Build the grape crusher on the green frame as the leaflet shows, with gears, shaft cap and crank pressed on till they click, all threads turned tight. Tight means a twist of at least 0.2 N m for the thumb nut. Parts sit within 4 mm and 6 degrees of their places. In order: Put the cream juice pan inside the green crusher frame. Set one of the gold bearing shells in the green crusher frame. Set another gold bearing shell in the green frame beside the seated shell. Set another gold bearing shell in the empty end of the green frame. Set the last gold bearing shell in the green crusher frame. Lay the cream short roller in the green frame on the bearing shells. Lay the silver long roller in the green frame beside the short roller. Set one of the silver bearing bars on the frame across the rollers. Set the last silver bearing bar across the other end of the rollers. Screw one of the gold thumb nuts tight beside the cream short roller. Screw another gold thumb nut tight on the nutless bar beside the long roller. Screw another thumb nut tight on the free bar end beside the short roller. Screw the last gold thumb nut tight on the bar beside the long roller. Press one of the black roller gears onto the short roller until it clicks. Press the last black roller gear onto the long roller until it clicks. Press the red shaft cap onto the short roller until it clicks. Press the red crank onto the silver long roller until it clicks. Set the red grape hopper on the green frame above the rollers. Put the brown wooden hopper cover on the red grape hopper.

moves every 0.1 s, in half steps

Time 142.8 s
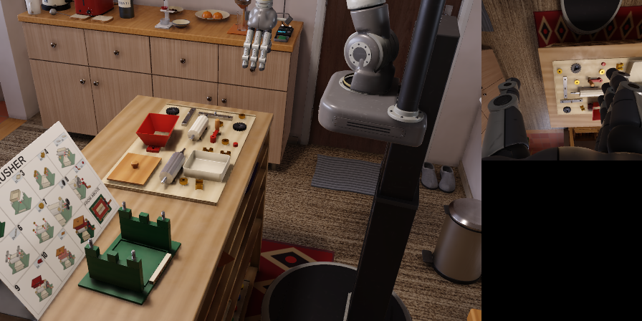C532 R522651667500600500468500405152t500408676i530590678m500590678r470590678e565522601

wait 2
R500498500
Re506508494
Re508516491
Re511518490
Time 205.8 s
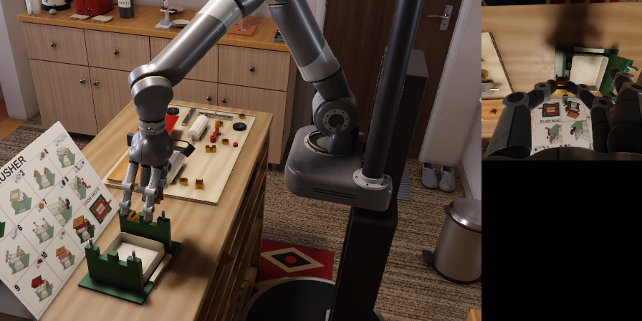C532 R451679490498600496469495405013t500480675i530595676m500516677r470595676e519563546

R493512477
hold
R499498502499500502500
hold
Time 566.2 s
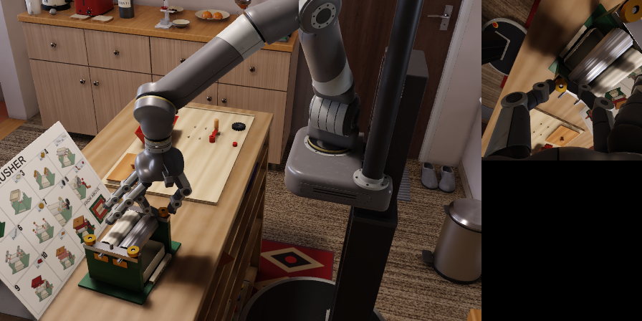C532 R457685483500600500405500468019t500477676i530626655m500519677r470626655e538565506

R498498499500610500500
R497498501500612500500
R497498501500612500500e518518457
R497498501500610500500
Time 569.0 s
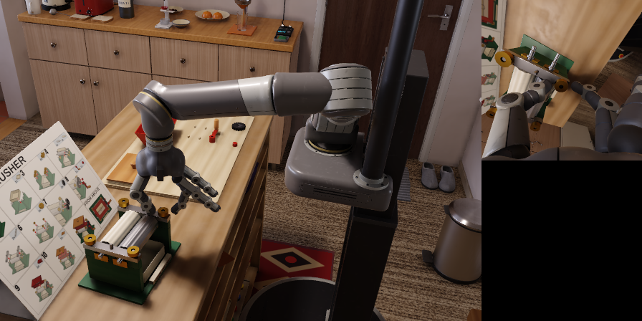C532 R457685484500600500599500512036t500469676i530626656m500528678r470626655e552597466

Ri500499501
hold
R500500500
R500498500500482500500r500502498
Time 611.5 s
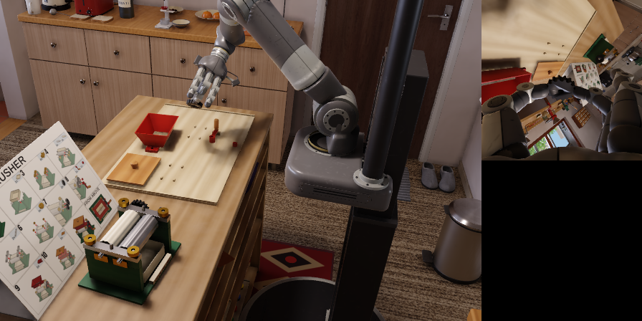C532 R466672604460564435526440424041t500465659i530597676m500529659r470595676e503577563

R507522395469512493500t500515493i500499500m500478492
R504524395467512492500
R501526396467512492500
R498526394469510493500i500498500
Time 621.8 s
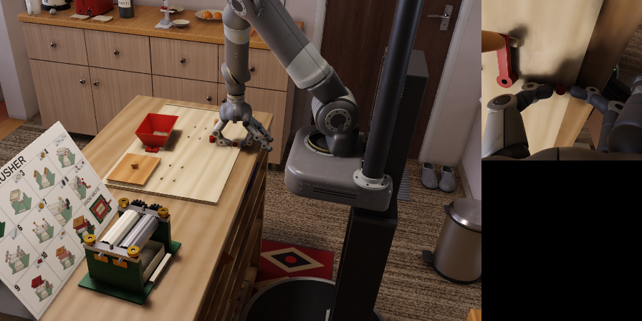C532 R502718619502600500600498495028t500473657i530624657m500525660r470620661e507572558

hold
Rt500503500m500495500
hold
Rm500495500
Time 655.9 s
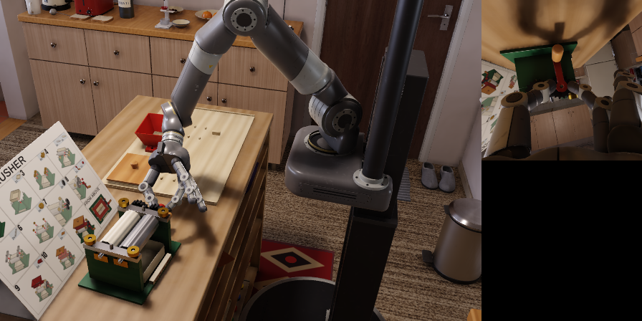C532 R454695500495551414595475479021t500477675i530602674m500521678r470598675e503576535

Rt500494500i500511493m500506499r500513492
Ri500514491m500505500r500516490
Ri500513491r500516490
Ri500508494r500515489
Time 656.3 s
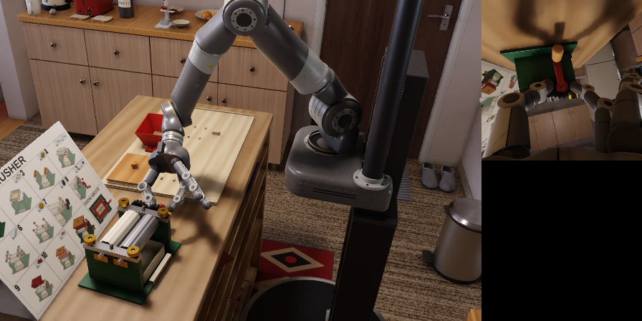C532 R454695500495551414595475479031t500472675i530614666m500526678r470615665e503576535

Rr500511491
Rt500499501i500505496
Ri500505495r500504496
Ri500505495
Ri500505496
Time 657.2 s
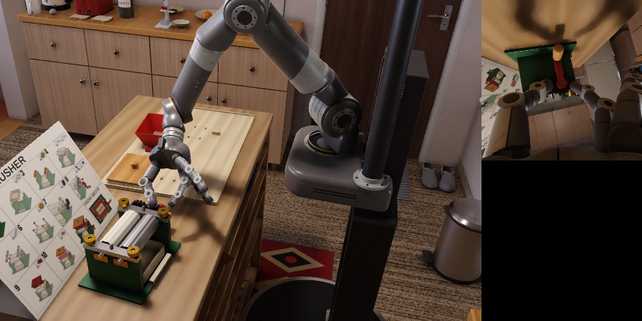C532 R454693505494551414595475479032t500471676i530618663m500526678r470624657e505575537

R504460572512498500500
R502456583516498500500i500505496
R500458591520496502500i500507494
R497462596522496502500
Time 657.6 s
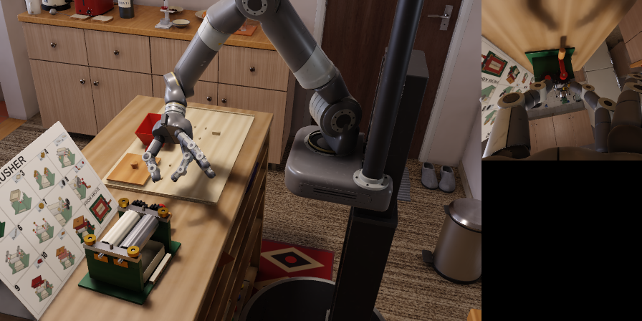C532 R454684523495560421595479478032t500471676i530620661m500526678r470624657e512568542

R496468597523496500500
R493474598525496501500i500503497
R490476599527496502500i500503497
R488482600527496502500
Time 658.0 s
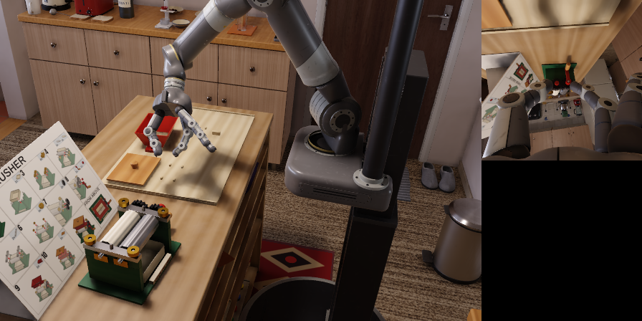C532 R452678545496574433596485477032t500471676i530622659m500526678r470624657e517564546

R485486600530496501500i500504496
R483492599530496501500
R481496598530494501500
R480502600531494499500
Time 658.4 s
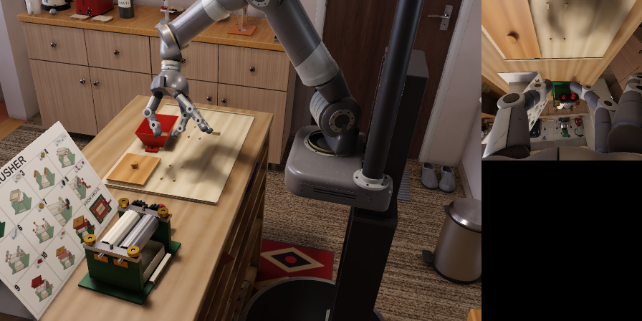C532 R449675568497587450597491478032t500471676i530622659m500526678r470624657e516565548

R479506599531496499500
R476510595528496500500
R476514595528494500500
R474518599528494500500
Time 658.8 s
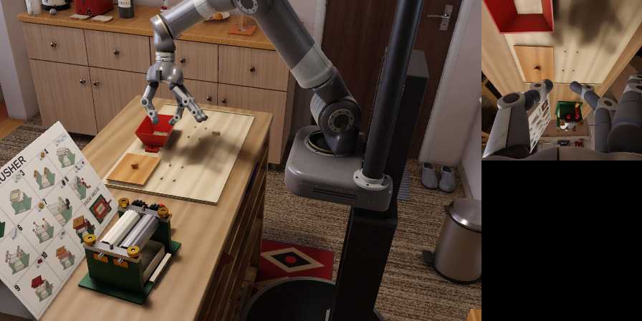C532 R443678590498595470598495480032t500471676i530622659m500526678r470624657e510570550

R473522596528496500500
R473530593526496499500
R472534590523496500500
R472542586523496500500
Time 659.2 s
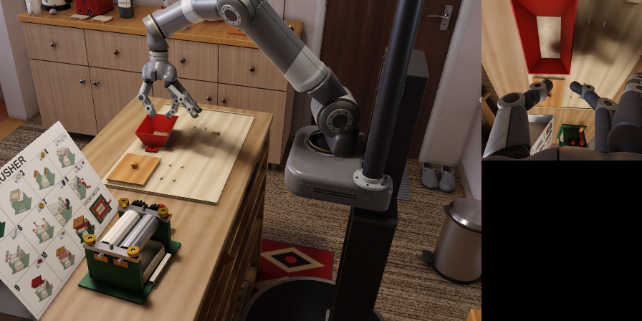C532 R437684611500599488599498483032t500471676i530622659m500526678r470624657e500578553

R475548578521498501500
R480548553515498502500
R488542532511498502500
R495524513
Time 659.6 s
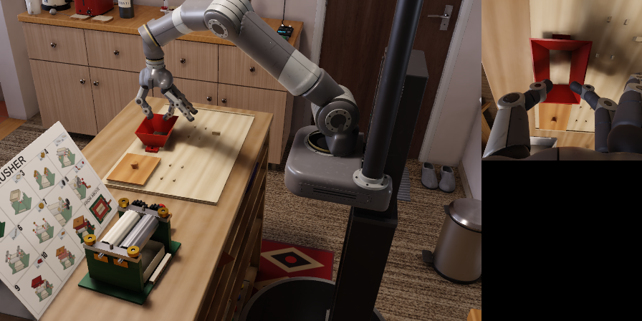C532 R433692624500600498599500485032t500471676i530622659m500526678r470624657e493586556

hold
hold
hold
Rm500501500
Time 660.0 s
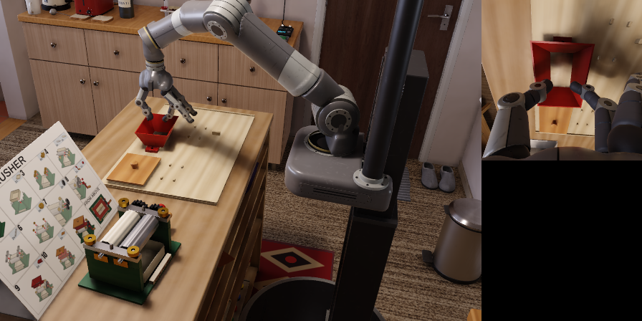C532 R433694625500600500599500485032t500471676i530622659m500526678r470624657e493587556

Rt500491503i500499501m500510503r500496504
Rt500470507i500488509m500526505r500485512
Rt500450503i500482513m500547503r500474518
Rt500447497i500476514m500548498r500471517
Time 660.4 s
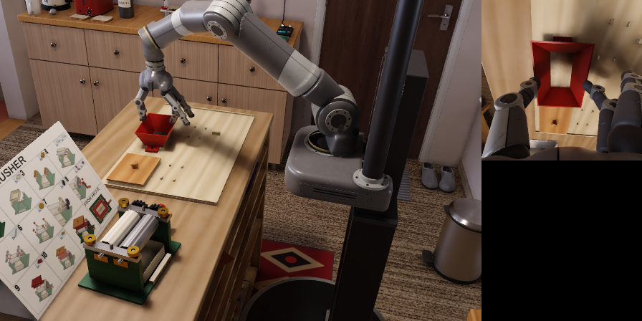C532 R433694625499600500599500485102t500437683i530609670m500562684r470606671e493587556

Ri500479511m500534496
Rt500478493i500486506m500521495
Rt500490496
Rt500495498
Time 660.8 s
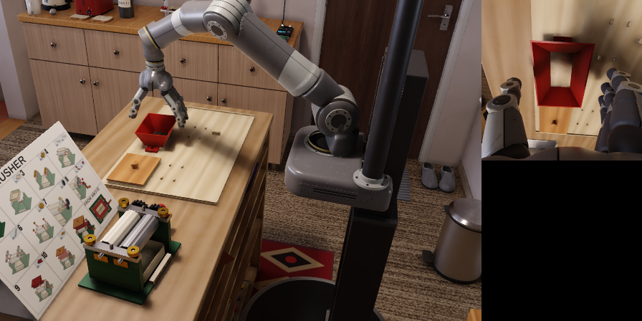C532 R433694625499600500599500485152t500409676i530591678m500590678r470591678e493587556

Rt500502499i500495500m500497499r500495500
R500502500t500512500i500488500m500488500r500487500
R500506500i500488500
R498506499t500503500i500499500m500499500r500499500
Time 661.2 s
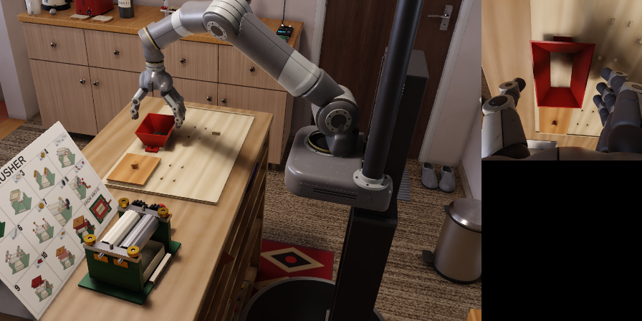C532 R433695625500600500599500485137t500418676i530579678m500579678r470579678e492587556

R498506499t500511502i500496501m500496501r500496501
R501506498t500501500i500498500m500498500r500498500
R501510498t500501499
R498518499t500504500i500497500m500498500r500498500
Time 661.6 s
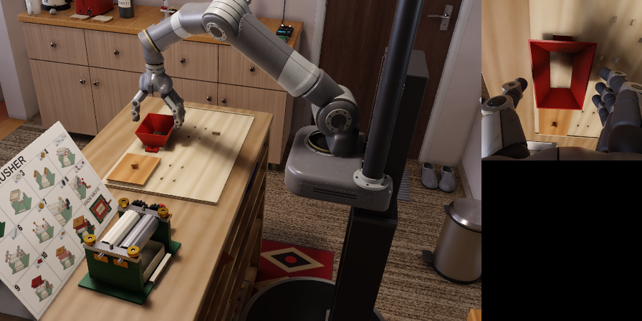C532 R432697624499600500599500485133t500421677i530577679m500577679r470577679e492588556

R498530499501500498500t500517502i500492501m500492501r500492501
R500538500t500501500i500499500m500499500r500499500
R500544500t500494498i500503499m500502499r500502499
R501540503m500505499
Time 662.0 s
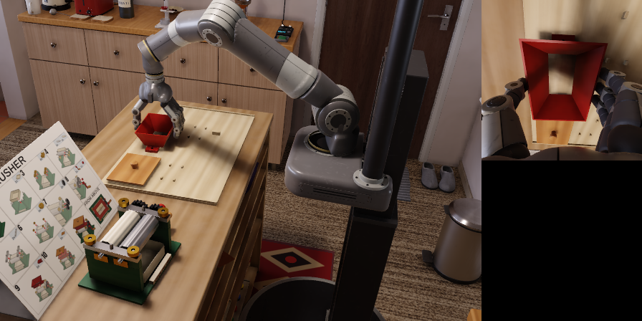C532 R432706624500600500599500485129t500424677i530576678m500575679r470576678e489592557

R502534501
R500520500
Rr500501500
hold
hold
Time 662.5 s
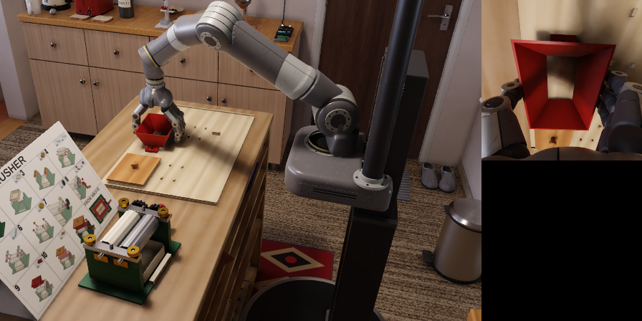C532 R432709624500600500599500485134t500420676i530577678m500577678r470578678e488594557

Rt500506500i500495500m500496500r500495500
hold
Ri500495500m500496500r500495500
Ri500494500m500496500r500495500
Rt500502500i500494500m500496500r500495500
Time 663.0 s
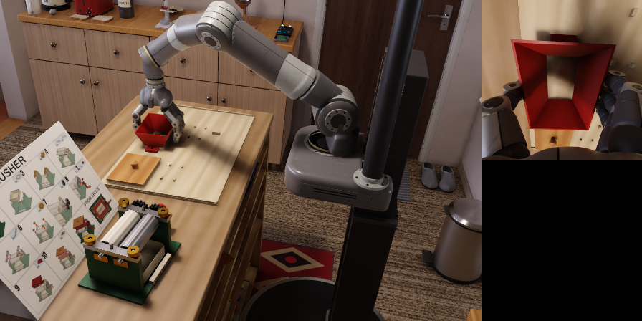C532 R432709624500600500599500485124t500426676i530571678m500573678r470572678e488594557

Rt500502500i500494500m500496500r500494500
Rt500503500i500494500m500495500r500494500
Rt500503500i500494500m500495500r500494500
Rt500504500i500494500m500495500r500494500
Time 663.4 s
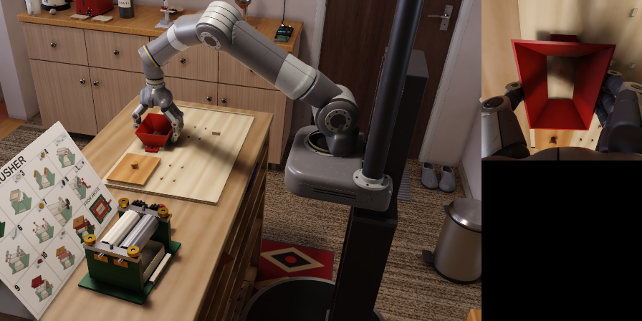C532 R432709624500600500599500485117t500428676i530564678m500568678r470565678e488594557

Rt500504500i500494500m500495500r500494500
Rt500504500i500494500m500495500r500494500
Rt500505500i500494500m500495500r500494500
Rt500499500i500494500m500495500r500494500
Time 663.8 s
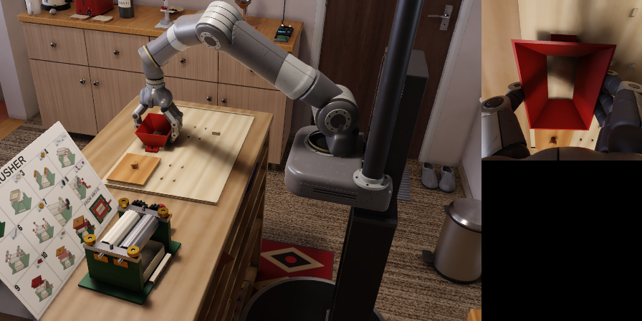C532 R432709624500600500599500485106t500432676i530556678m500561678r470558678e488594557

Ri500494500m500495500r500494500
Rt500498500i500499500m500495500r500494500
Rm500495500r500500501
Rm500495500
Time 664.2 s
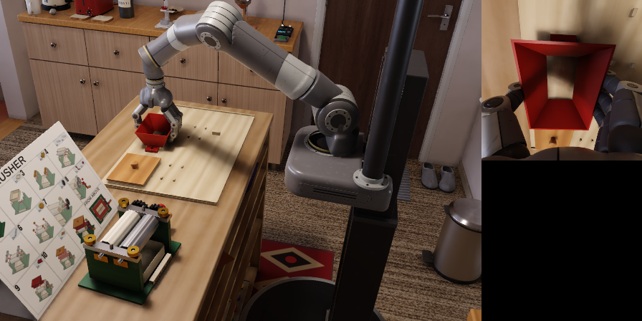C532 R432709624500600500599500485103t500430676i530554678m500556678r470553678e488594557

Rm500495500
Rm500499500
Rt500512500i500497500m500499500r500497499
Rt500516500i500495500m500497500r500495499
Rt500518500i500493500m500495500r500494499
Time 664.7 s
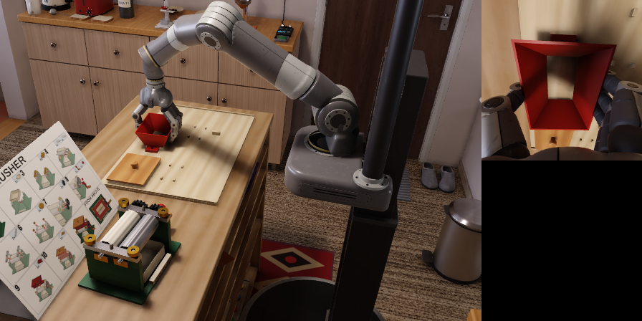C532 R432709624500600500599500485096t500435675i530553678m500554678r470554678e488594557

Rt500514501i500492500m500493500r500494500
Rm500492500r500494500
Rt500511501
R500496500
R500492500
R500484500
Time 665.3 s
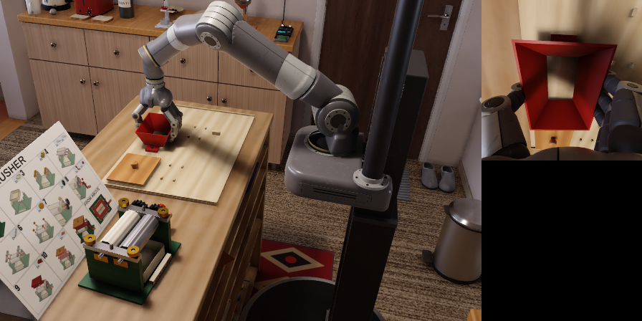C532 R432709624500600500599500485093t500437675i530553677m500553678r470553677e488594557

R500480500
R500480500
R500480500
R500486500
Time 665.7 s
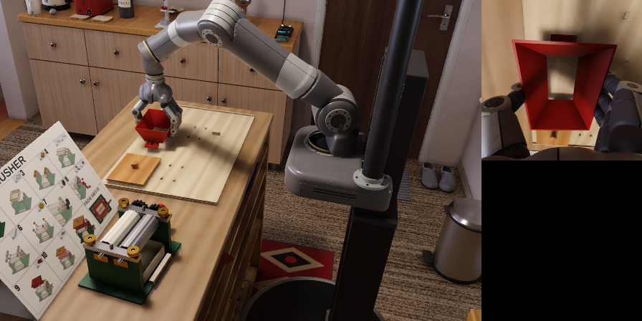C532 R432705624500600500599500485093t500437675i530553677m500553678r470553677e489592557

hold
hold
R501474491500492500500
R503448476500482500500
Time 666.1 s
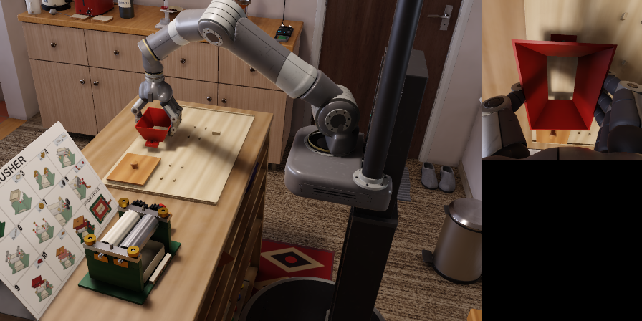C532 R432702624500600500599500488093t500437675i530553677m500553678r470553677e490590556

R503436448500472500500
R501440424500462500500
R501450408500456500500
R502458402500452500500
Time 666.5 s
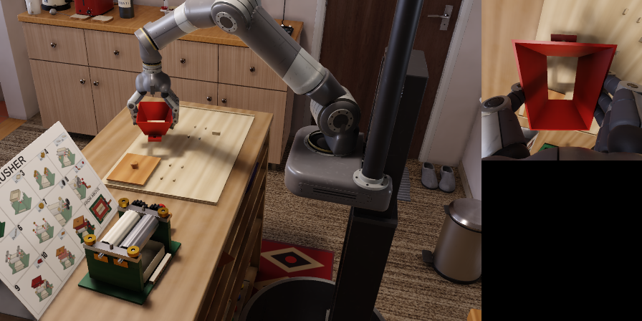C532 R433690609499600501599501515093t500437675i530553677m500553678r470553677e500578548

R503464397500448500500
R501468396500444500500
R501472396499442497500
R500476398499440497500
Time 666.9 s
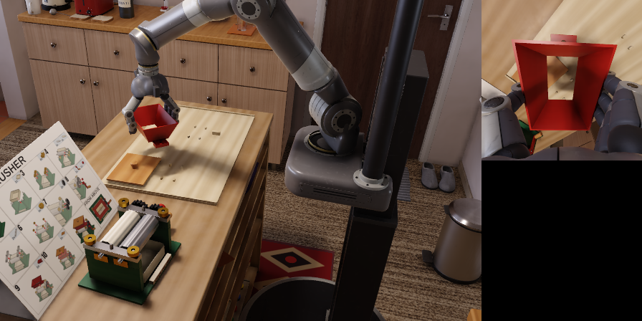C532 R434683586499600501583500555093t500437675i530553677m500553678r470553677e511569540

R503478397500440500500
R503480397500440500500
R502480399498438499500
R501482401498438499500
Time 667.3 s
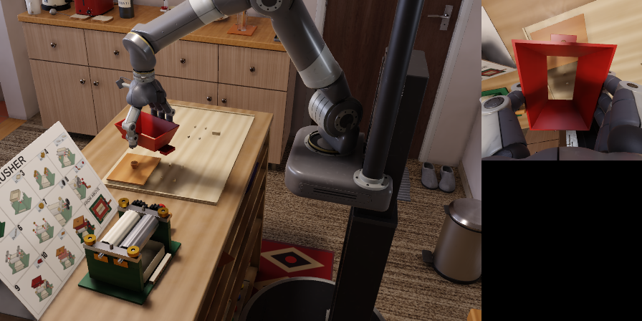C532 R435679565499600501554500584093t500437675i530553677m500553678r470553677e519564536

R502484402500440500500
R502486402500440500500
R501486401500438500500
R501488401500438500500
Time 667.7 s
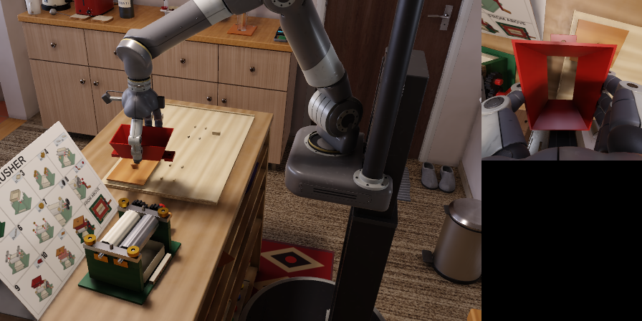C532 R435675540498600501502499600093t500437675i530553677m500553678r470553677e524562533

R503488400500440500500
R503488397500440500500
R501490396500440500500
R501492396500440500500
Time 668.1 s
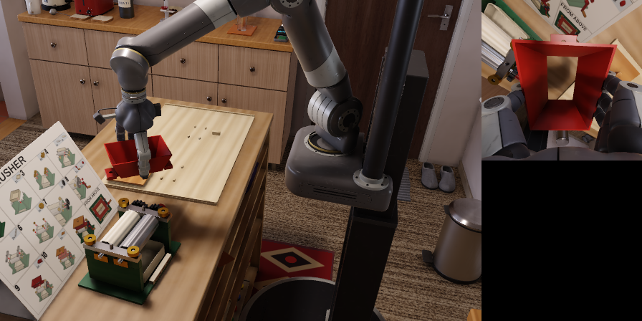C532 R436673517498600501455498589093t500437675i530553677m500553678r470553677e526562529

R502494394500442500500
R502494394500444500500
R502496394500448500500
R502498394500452500500
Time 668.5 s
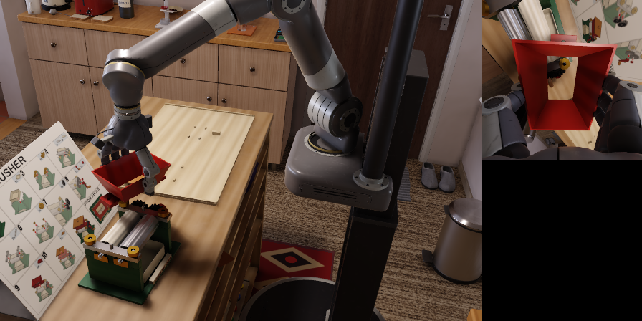C532 R437672494498600501421498562093t500437675i530553677m500553678r470553677e524564524

R504502395500456500500
R502508402500460500500
R501514424500470500500
R501516452499480502500
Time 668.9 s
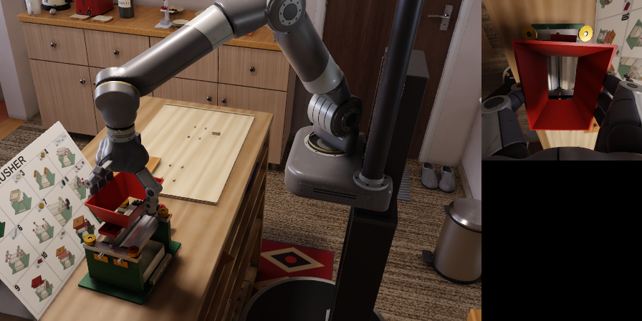C532 R438674472498600501406498535093t500437675i530553677m500553678r470553677e520569516

R502510478
hold
hold
R501498503500500500500
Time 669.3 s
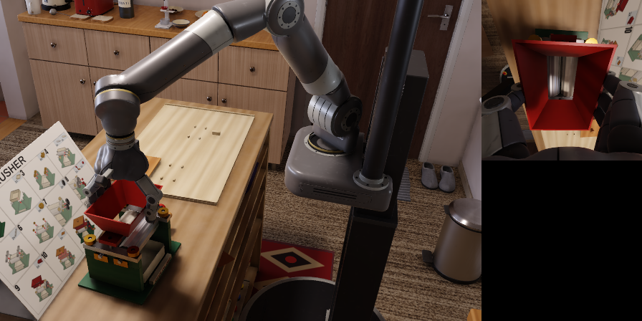C532 R438676469497600500405497531093t500437675i530553677m500553678r470553677e519570515

hold
R500500500e502500492
R501512503
R501526503
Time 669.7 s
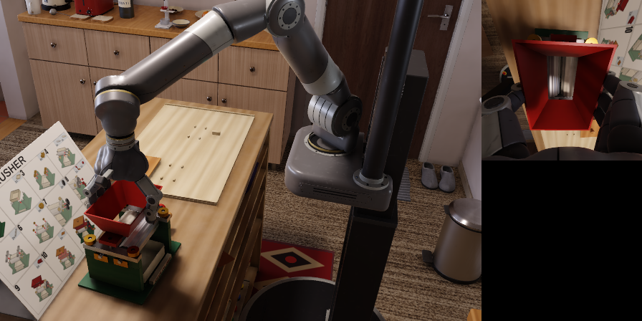C532 R438677470497600501405497531093t500437675i530553677m500553678r470553677e520570514

R500528504
R501522503
R502512501
hold
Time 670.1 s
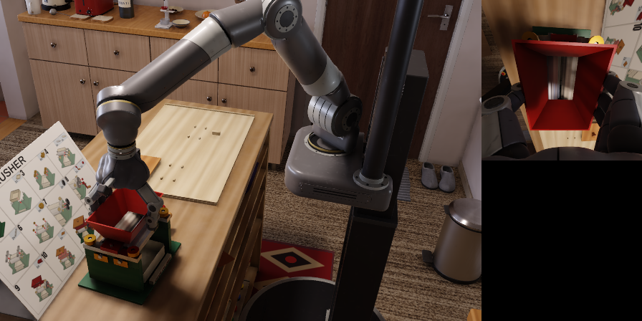C532 R438682470497600501405497531093t500437675i530553677m500553678r470553677e518571513

hold
R500502500t500506500i500496500m500496500r500497500
Rt500499500i500499500m500499500r500499500
Rt500499500i500502500m500502500r500502500
Rt500498500i500503500m500503500r500503500
Rt500497500i500504500m500504500r500504500
Rt500494500i500511500m500510500r500510500
Rt500486501i500520500m500519500r500519500
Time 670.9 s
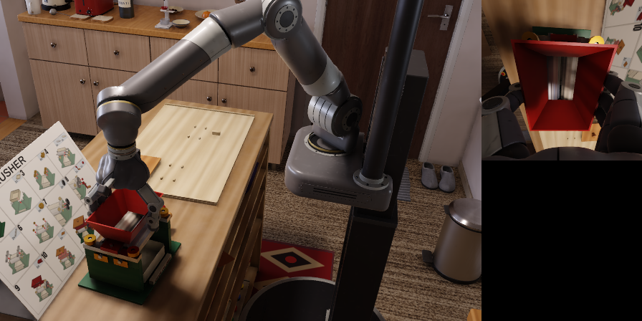C532 R438682470497600501405497531104t500432675i530559678m500559678r470559678e518571513

Rt500486501i500519500m500520500r500519500
Ri500512500m500512500
Rt500497500r500505500
hold
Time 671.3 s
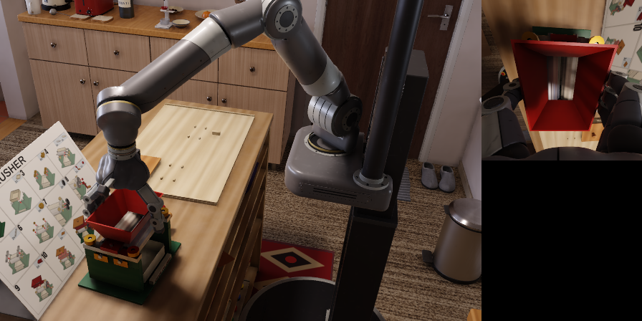C532 R438682470497600501405497531135t500419676i530577678m500577678r470577678e518571513

Rt500501500
hold
hold
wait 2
R502482501
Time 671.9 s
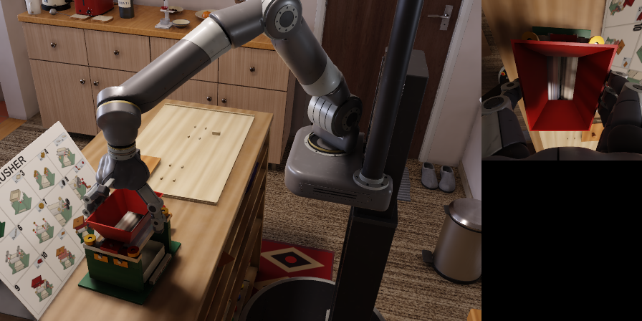C532 R438682470497600501405497531134t500420676i530578678m500577678r470578678e518571513

R502464501
R502454501
R502452501
R500458500
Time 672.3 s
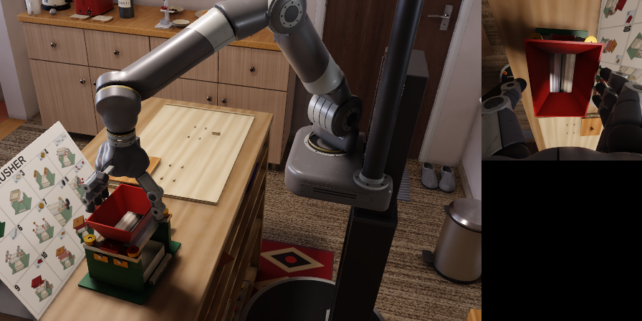C532 R438673470497600500405497531134t500420676i530578678m500577678r470578678e521569515

R501466498
R501482498
R500494500
hold
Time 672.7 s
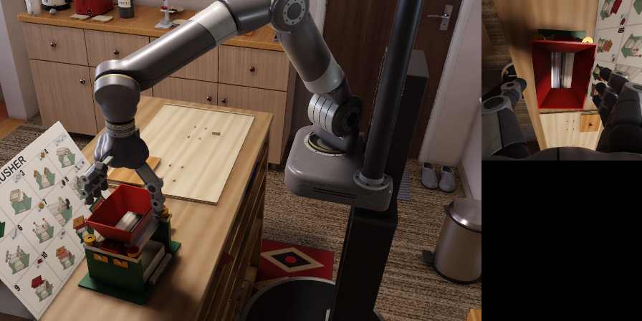C532 R438668470497600500405497531134t500420676i530578678m500577678r470578678e522568516

hold
hold
Rt500498500i500508499m500502500r500507499
Rt500494501i500521495m500506501r500521495
Rt500492501i500537486m500510500r500537486
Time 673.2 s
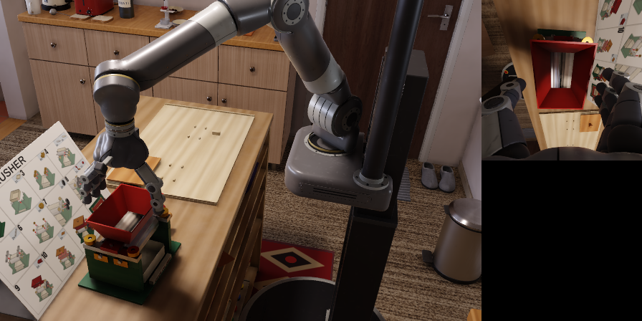C532 R438668470497600501405497531137t500419676i530582677m500579678r470582677e522568516

Rt500491500i500535483m500510500r500536483
Rt500493500i500524485r500524485
Ri500512491r500512491
Rt500498500
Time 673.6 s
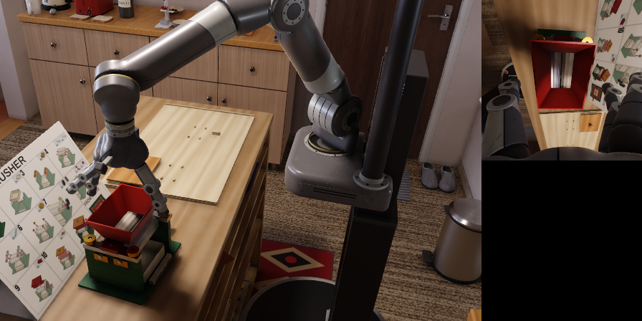C532 R438668470497600501405497531152t500408676i530621660m500590678r470621660e522568516

hold
R501498503t500504500m500496500
R497482517t500512500m500488500
R495464532m500489500
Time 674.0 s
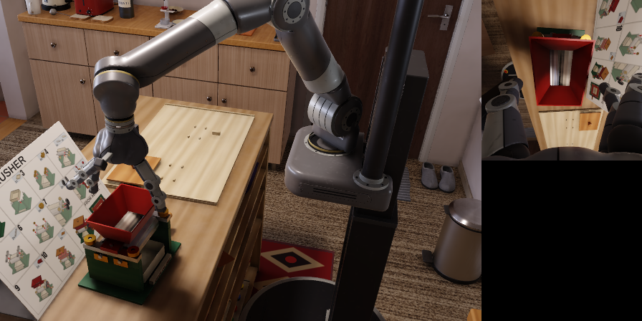C532 R438666472497600501405497531143t500415677i530623658m500582679r470625657e522567516

R494456545t500510499m500489499
R494456550501498498500t500508499m500489499
R492460553t500507500m500489500
R489464554t500507500m500488500
